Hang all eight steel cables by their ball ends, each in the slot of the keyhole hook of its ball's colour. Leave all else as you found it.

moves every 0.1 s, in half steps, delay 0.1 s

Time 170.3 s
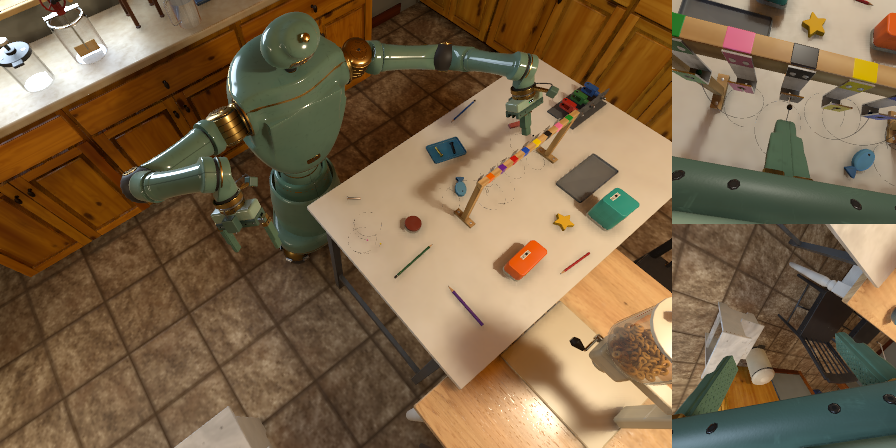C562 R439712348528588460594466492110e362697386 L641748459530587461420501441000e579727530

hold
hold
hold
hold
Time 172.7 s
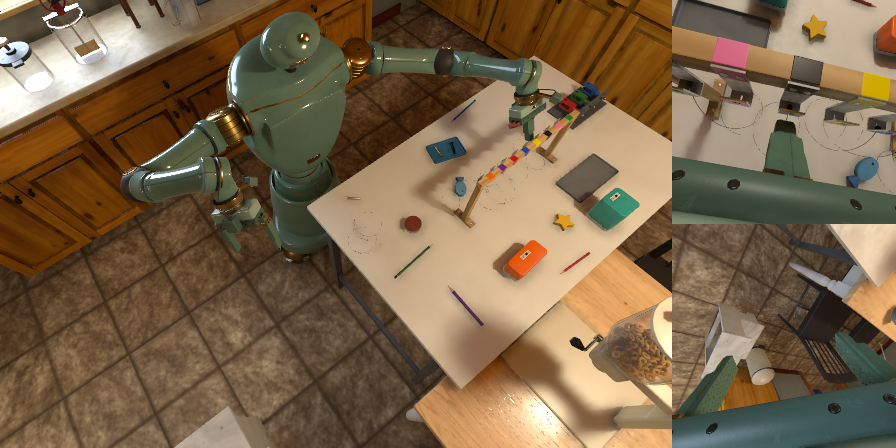C562 R439712348528588460594466491110e362697386 L644751456530587461420501441000e580728525

hold
hold
hold
hold
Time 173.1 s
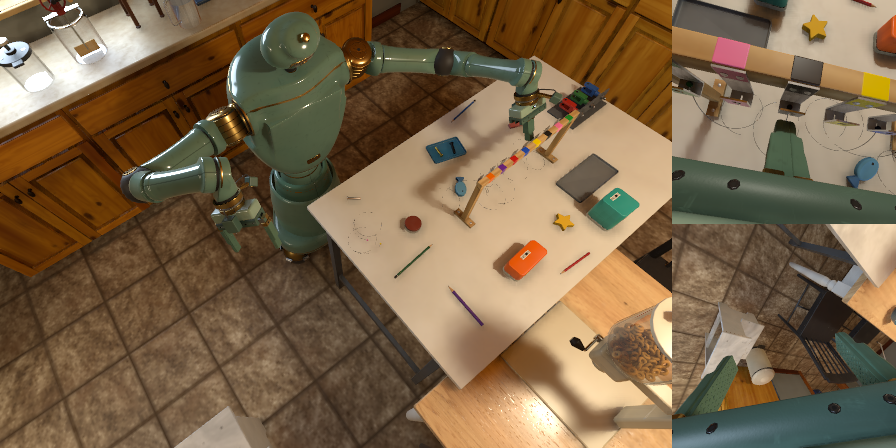C562 R439712348528588460594466492110e362697386 L644751456530587461420501441000e580728525

hold
hold
L500498500500500500513
hold
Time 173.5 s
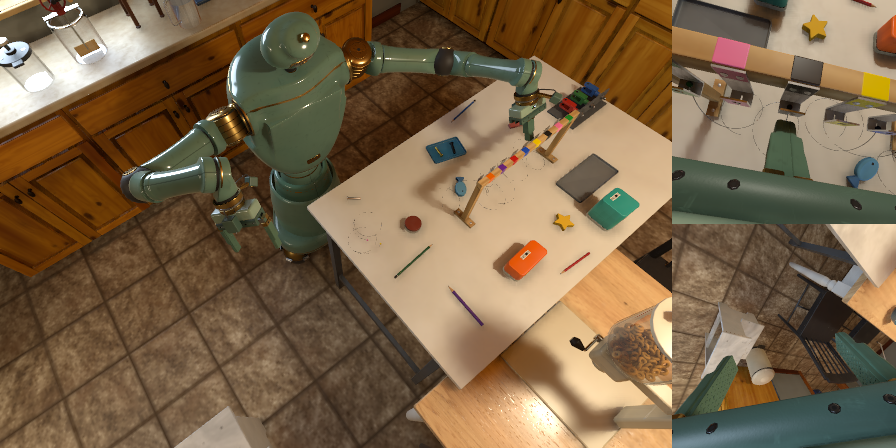C562 R439712348528588460594466492110e362697386 L644751456530587461420501441000e580728525

hold
hold
hold
hold
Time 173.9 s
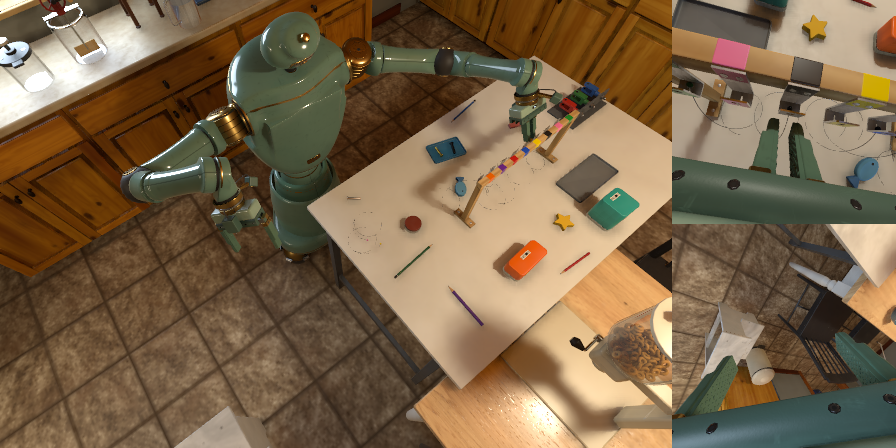C562 R439712348528588460594466492110e362697386 L644751456530587461420501441013e580728525

hold
hold
hold
L491496510
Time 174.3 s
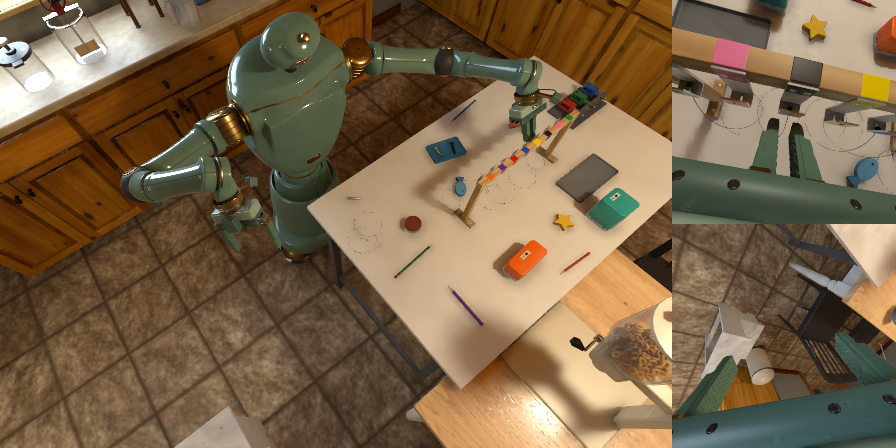C562 R439712348528588460594466492110e362697386 L644751456530587461420501441013e580728525

L479494524
L463488541e492484566
L443484545500496504500
L419488514500486511500
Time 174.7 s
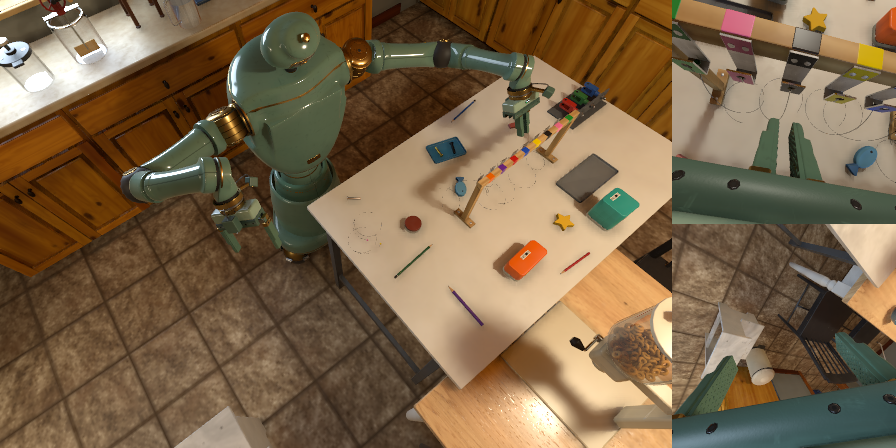C562 R439712348528588460594466492110e362697386 L638748462530587461420501440013e579726534

L402496471501478517500
L396502441500472522500
L395502429500470522500
L396502426501468519500
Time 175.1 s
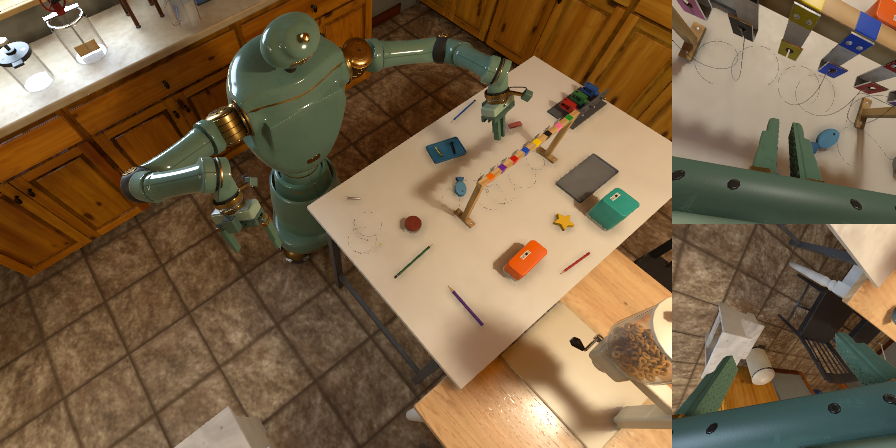C562 R439712348528588460594466491110e362697386 L617748454526590466433492427013e578724538

L397502423501468519500
L397502423501468519500
L398502425503468518500
L399502427502468516500
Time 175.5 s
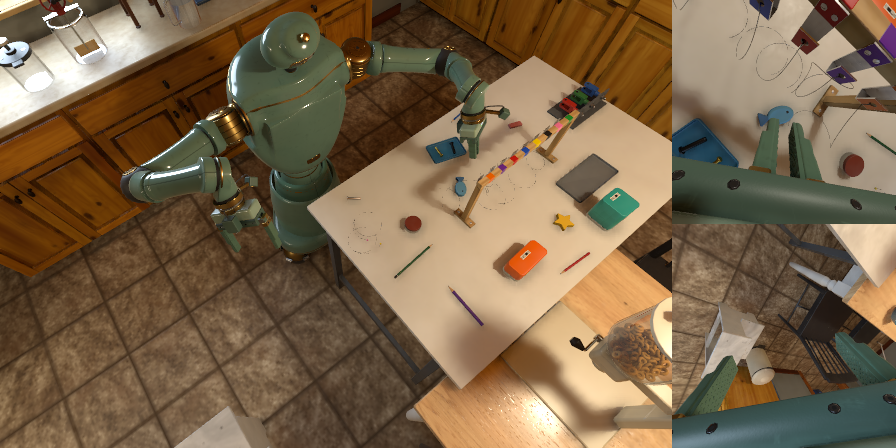C562 R439712348528588460594466491110e362697386 L594749437521594472455484412013e580725522

L399502427502466516500
L399502427502466516500
L400502424504466516500
L400502424503466514500
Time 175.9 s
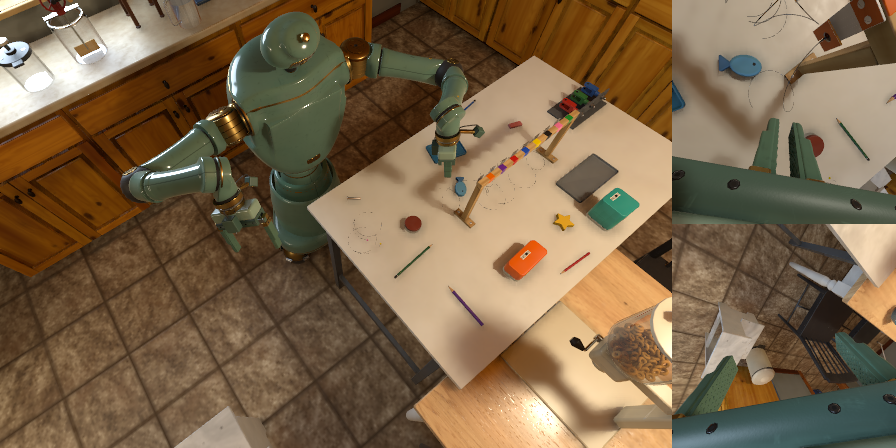C562 R439712348528588460594466491110e362697386 L571749421516597479480483403013e579720501

L399502427503466514500
L399502427503466514500
L399500427503466512500
L399500427503466512500
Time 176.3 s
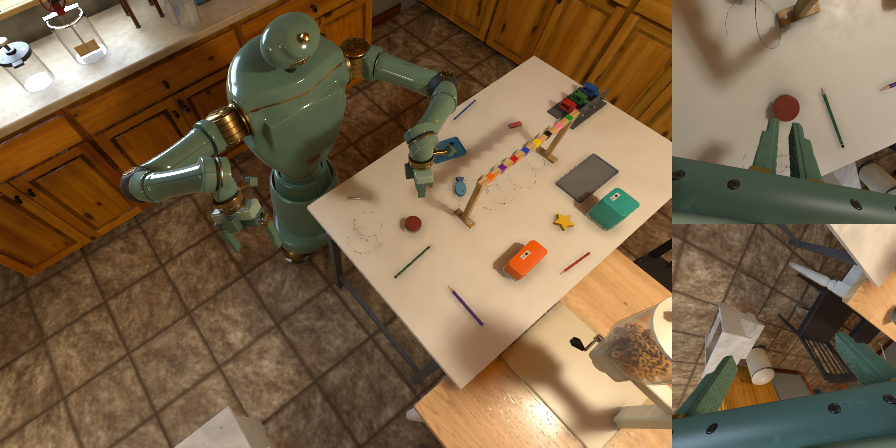C562 R439712348528588460594466491110e362697386 L549750404511599487508486401013e570713479

L400502424505466511500e422486411
L400504424505466511500
L401508426504466509500
L410528433504466509500
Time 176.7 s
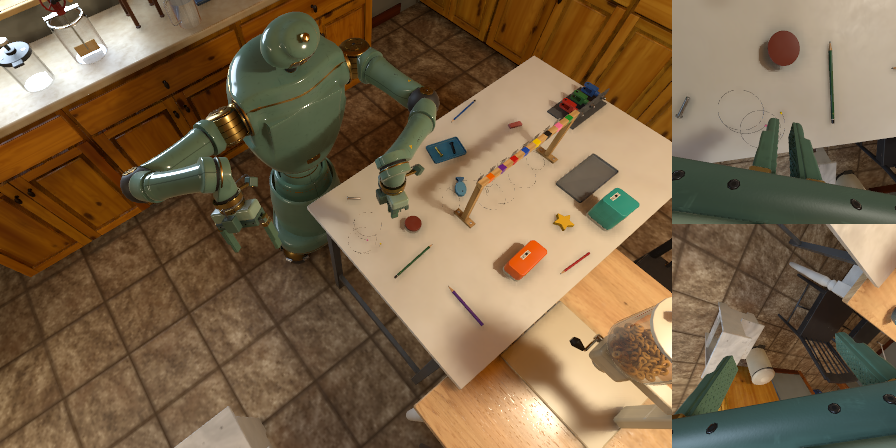C562 R439712348528588460594466491110e362697386 L529751389506600493532491406013e552709459

L425556444504468509500
L452584463503476507500
L477600481502482504500
L493598494502488504500
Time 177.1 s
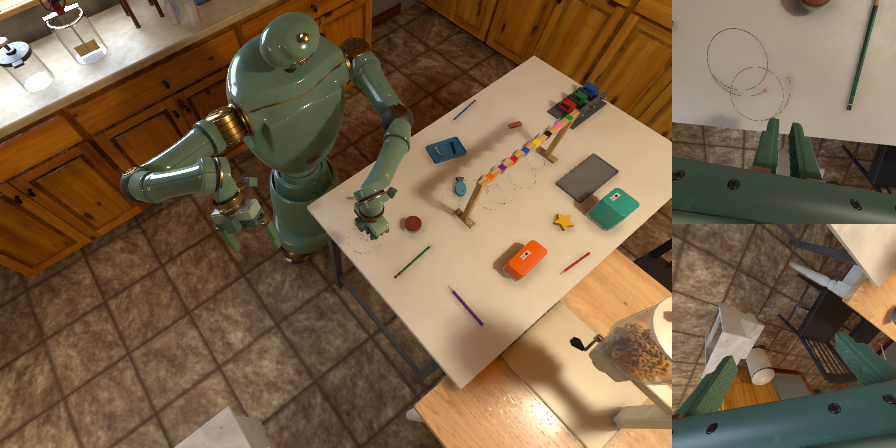C562 R439712348528588460594466491110e362697386 L512765377502600499554498416013e533713447

L500588500500492504500
L500564500499494503500
L500540500500496500500
L501518502
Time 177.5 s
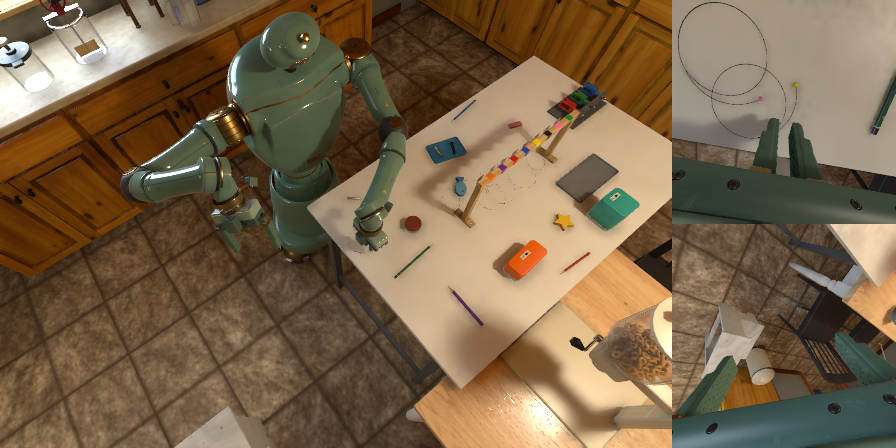C562 R439712348528588460594466491110e362697386 L512782377500600500559500420013e530724447

hold
hold
hold
L504504500500498500500
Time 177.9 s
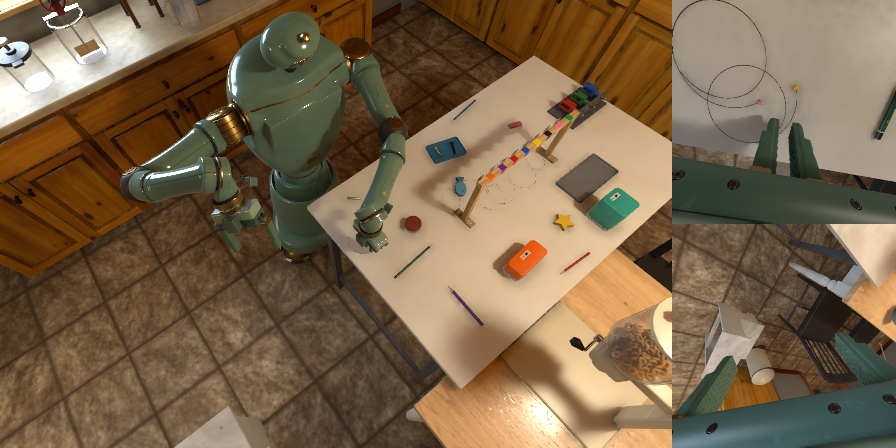C562 R439712348528588460594466492110e362697386 L512784377500600500559500420013e530725447

L513508501498496501500
L520512502498494501500
L521514504500494500500
L517514504500496500500
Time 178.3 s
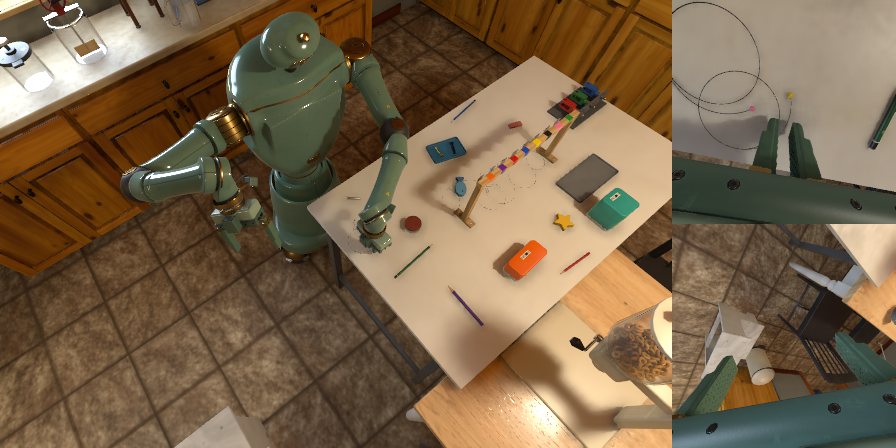C562 R439712348528588460594466492110e362697386 L514786377500600500562500421013e531726447

L512514502
L504512500
L500510500
hold
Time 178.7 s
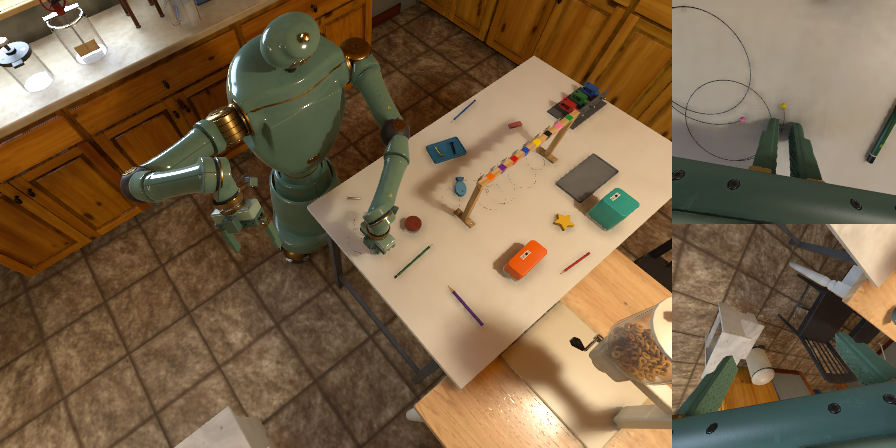C562 R439712348528588460594466491110e362697386 L517789377500600500563500422013e532728448

hold
L501502502500500500497
hold
L501502502500500500497
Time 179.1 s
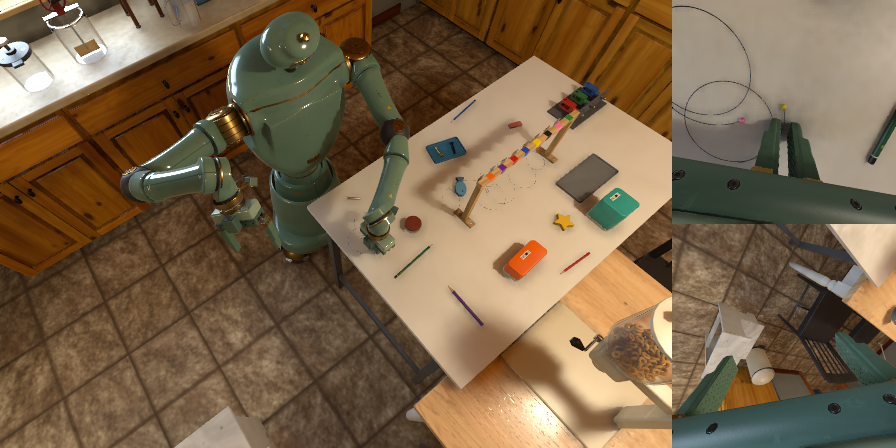C562 R439712348528588460594466491110e362697386 L517789377500600500563500422010e532728448

hold
L500502500500500500497
hold
hold
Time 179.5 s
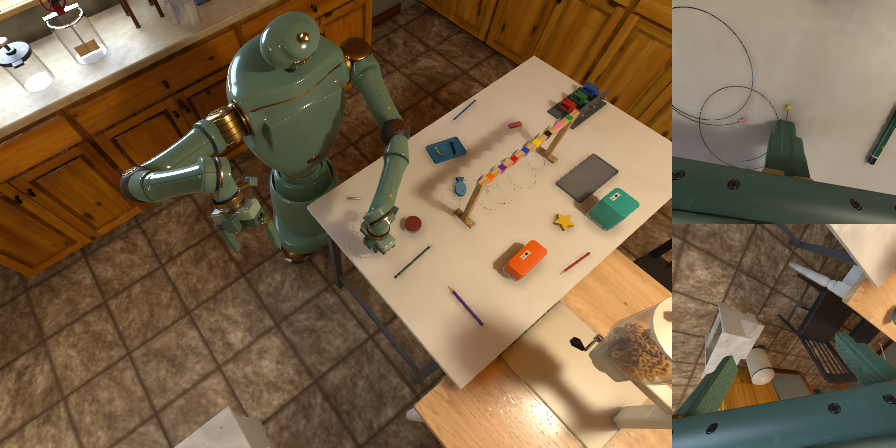C562 R439712348528588460594466492110e362697386 L517789377499600500563500422000e532728448

hold
hold
L501494502
L502482506
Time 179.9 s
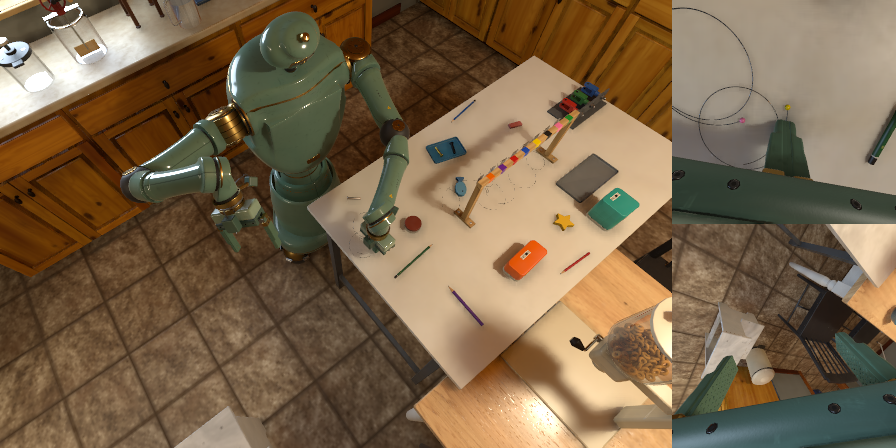C562 R439712348528588460594466492110e362697386 L517789377499600500563500422000e532728448

L505466511497502499500
L509448516495506498500
L514428523494510496500
L517414530494512496500
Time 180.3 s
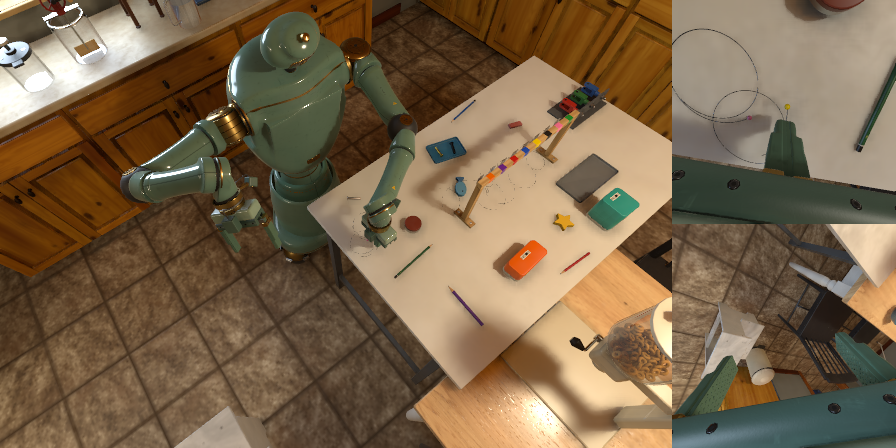C562 R439712348528587460594466492110e362697386 L519780380501600497561497420000e538725450

L521404535491514495500e556442531
L522396537489516494500
L521388535488518492500
L520380533487522490500
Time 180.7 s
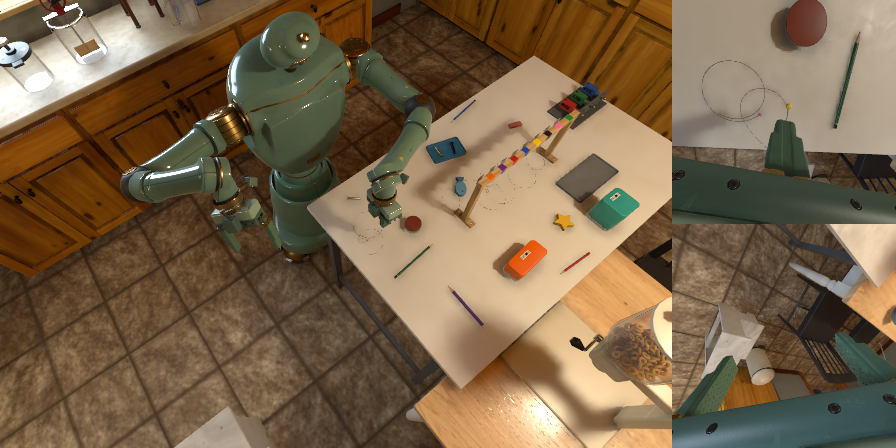C562 R439712348528588460594466492110e362697386 L523758387505599488551487415000e550714457

L518374529487524488500
L516372528487524488500
L516372528488522487500
L515378526488522487500
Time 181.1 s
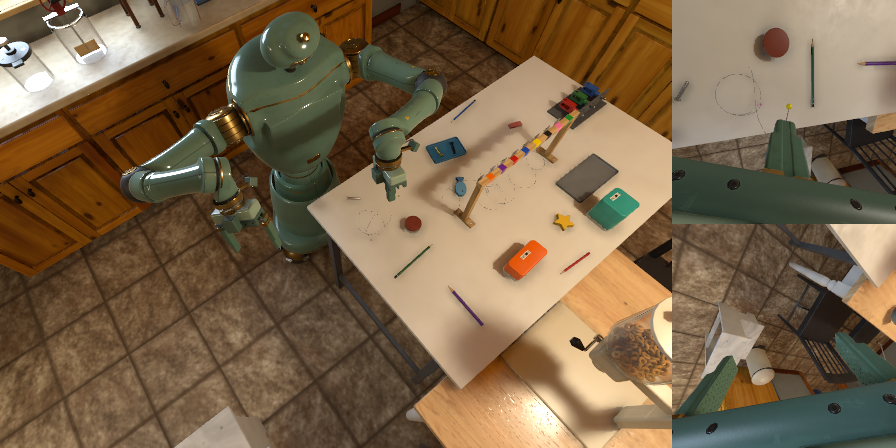C562 R439712348528588460594466492110e362697386 L527731393510596476534474410000e557699465

L511394521488518487500
L509416516491514489500
L506442510495510493500
L505464507497506497500
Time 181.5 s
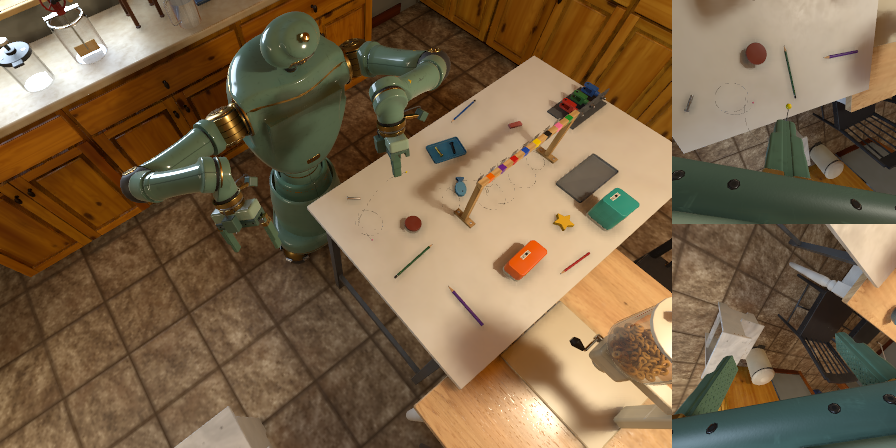C562 R439712348528588460594466491110e362697386 L530710397514593466520464409000e558687471

L504482505
hold
L498500501
hold
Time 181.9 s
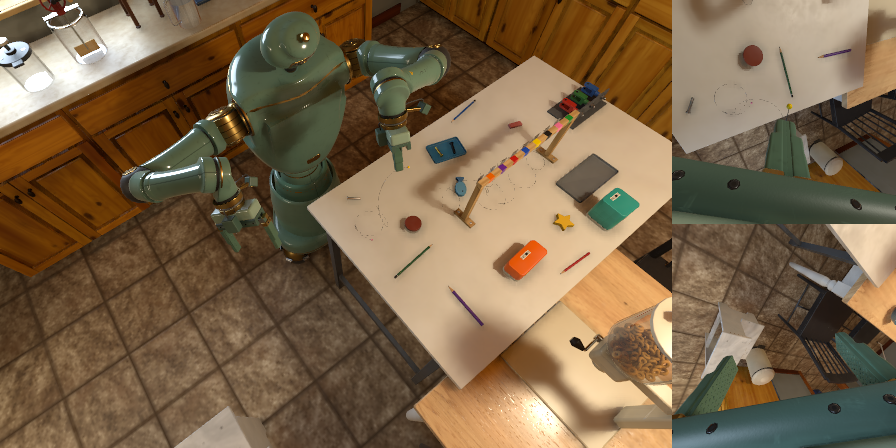C562 R439712348528588460594466491110e362697386 L531706397515593465518463409000e558685473

hold
hold
hold
hold
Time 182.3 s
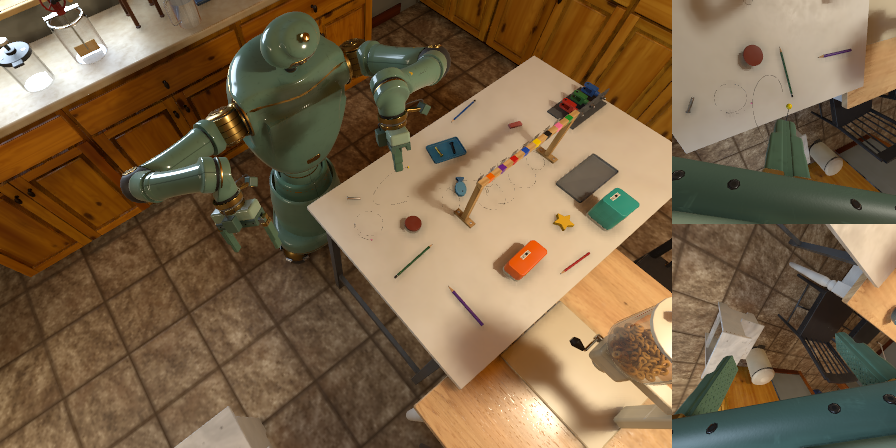C562 R439712348528588460594466492110e362697386 L530707397514593465518463409000e557685472

hold
hold
hold
hold
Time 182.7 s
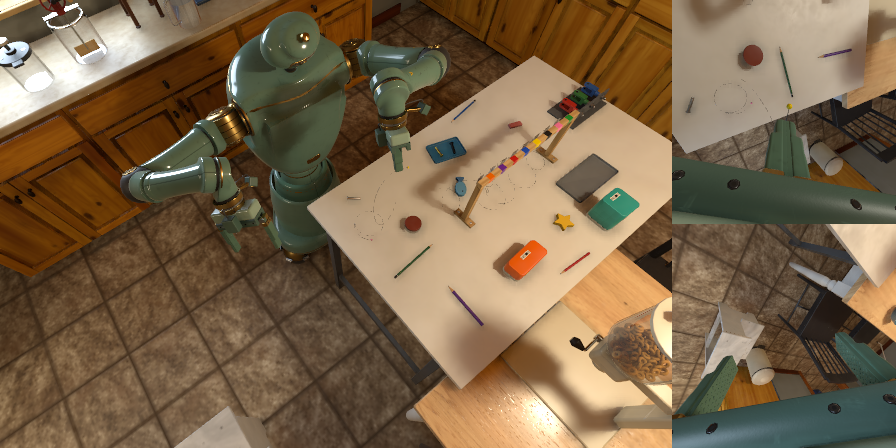C562 R439712348528588460594466492110e362697386 L530707397514593465518463409000e557685472

hold
hold
hold
hold
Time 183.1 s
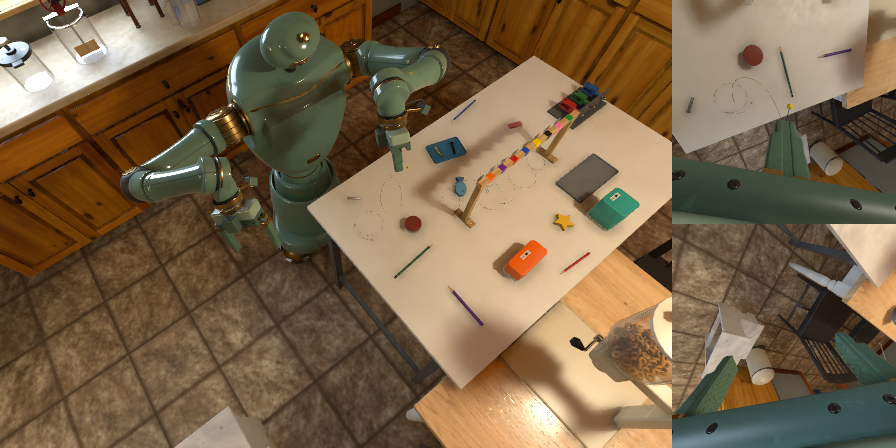C562 R439712348528588460594466491110e362697386 L530707397514593465518463409000e557685472

hold
L502502510499502498500
L504506520501504497500
L511510532500508496500
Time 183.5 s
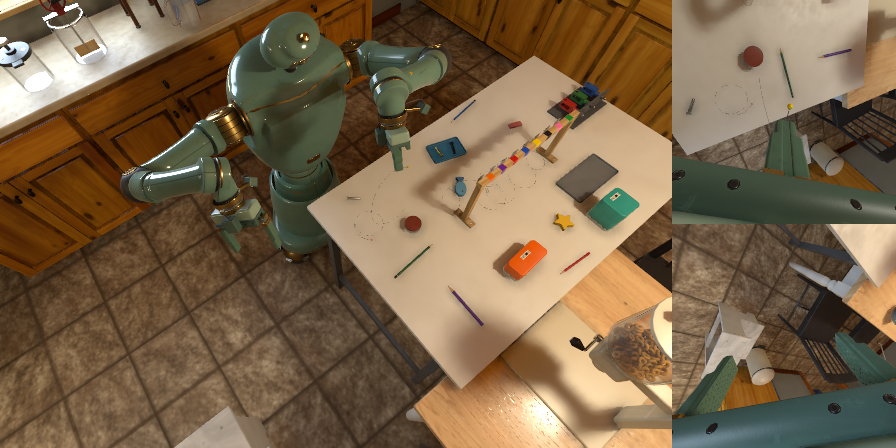C562 R439712348528588460594466491110e362697386 L531707399515592465516463409000e558685473

L519514546502512495500e533518532
L528520562503514492500e542526545
L539522573503518490500e547522561
L551524583504522488500e549526577
